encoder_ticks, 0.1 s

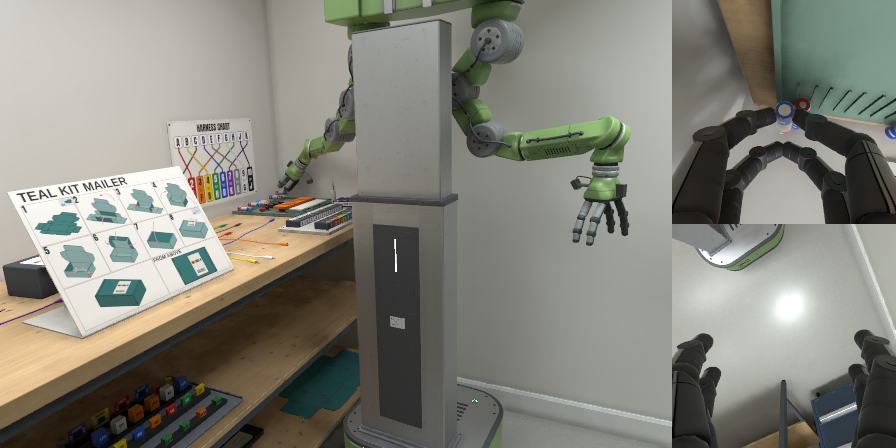R joints 98 -45 67 76 138 122 67, 40 -478 37, 0 0 -100, 89 -46 0, 126, tips 18 -74 147, 18 74 147, -18 74 147, -18 -74 147. L joints 57 36 12 34 -16 -52 -20, 382 833 57, 3 70 -71, -99 -10 -14, 12, tips 18 14 146, 18 -14 146, -18 -6 145, -18 4 145. Torso joints 816. Base. Camera -1335 -569 370, 82 54 -22, 54 -84 -5
3165,1539,2805,2918,3618,3435,2815,126,18,-74,147,18,74,147,-18,74,147,-18,-74,147,2702,2457,2183,2430,1867,1455,1817,12,18,14,146,18,-14,146,-18,-6,145,-18,4,145,816,0,0,2048

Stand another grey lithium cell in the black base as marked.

3166,1541,2804,2917,3618,3435,2815,126,18,-74,147,18,74,147,-18,74,147,-18,-74,147,2702,2450,2188,2435,1869,1452,1815,0,18,1,141,18,5,137,-18,13,136,-18,-14,135,816,0,0,2048
